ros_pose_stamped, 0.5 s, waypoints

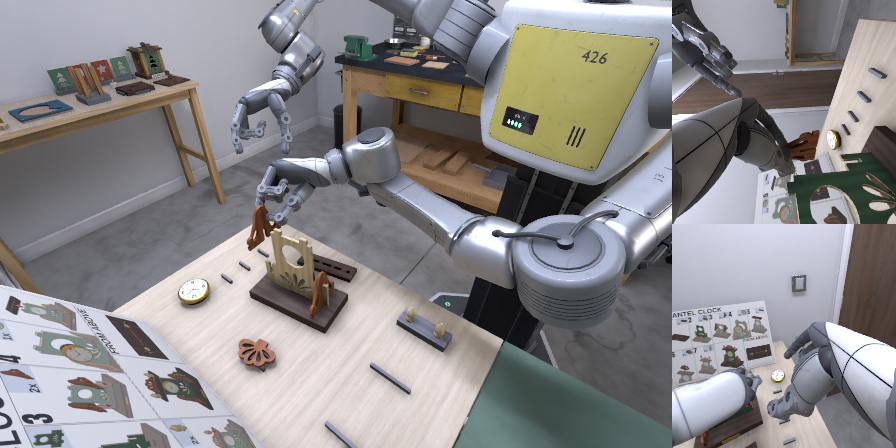R 553 -334 250, 34 58 -74, 93 -33 17, 49, tips 11 7 134, 17 96 135, 7 47 80, -11 44 71. L 618 -232 168, 84 10 -53, -25 94 -21, 0, tips 19 -43 122, 19 -59 123, 7 -48 68, -11 -47 60. Base. Camera 817 249 539, -47 -63 -61, -79 62 -2
right_pose: {position: {x: 0.5529, y: -0.3340, z: 0.2500}, orientation: {x: -0.744, y: -0.563, z: -0.332, w: 0.138}}
right_gripper: {position: 0.0489}
right_thumb: {thumb_x: 0.0114, thumb_y: 0.0067, thumb_z: 0.1336}
right_index: {index_x: 0.0168, index_y: 0.0962, index_z: 0.1350}
right_middle: {middle_x: 0.0071, middle_y: 0.0474, middle_z: 0.0796}
right_ring: {ring_x: -0.0107, ring_y: 0.0436, ring_z: 0.0713}
left_pose: {position: {x: 0.6184, y: -0.2322, z: 0.1677}, orientation: {x: -0.164, y: 0.858, z: -0.032, w: 0.486}}
left_gripper: {position: 0.0000}
left_thumb: {thumb_x: 0.0185, thumb_y: -0.0434, thumb_z: 0.1219}
left_index: {index_x: 0.0193, index_y: -0.0593, index_z: 0.1230}
left_middle: {middle_x: 0.0071, middle_y: -0.0482, middle_z: 0.0679}
left_ring: {ring_x: -0.0108, ring_y: -0.0471, ring_z: 0.0600}
base: {forward: 0.0000, left: 0.0000, turn_left: 0.000}

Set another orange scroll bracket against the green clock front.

right_pose: {position: {x: 0.5529, y: -0.3335, z: 0.2502}, orientation: {x: -0.744, y: -0.564, z: -0.331, w: 0.138}}
right_gripper: {position: 0.0491}
right_thumb: {thumb_x: 0.0118, thumb_y: 0.0070, thumb_z: 0.1335}
right_middle: {middle_x: 0.0071, middle_y: 0.0470, middle_z: 0.0793}
right_ring: {ring_x: -0.0107, ring_y: 0.0436, ring_z: 0.0714}
left_pose: {position: {x: 0.6253, y: -0.2166, z: 0.1410}, orientation: {x: -0.200, y: 0.836, z: 0.034, w: 0.511}}
left_thumb: {thumb_x: 0.0215, thumb_y: -0.0670, thumb_z: 0.1097}
left_index: {index_x: 0.0237, index_y: -0.0384, index_z: 0.1093}
left_middle: {middle_x: 0.0071, middle_y: -0.0480, middle_z: 0.0678}
left_ring: {ring_x: -0.0108, ring_y: -0.0472, ring_z: 0.0600}
base: {forward: 0.0001, left: 0.0001, turn_left: 0.000}
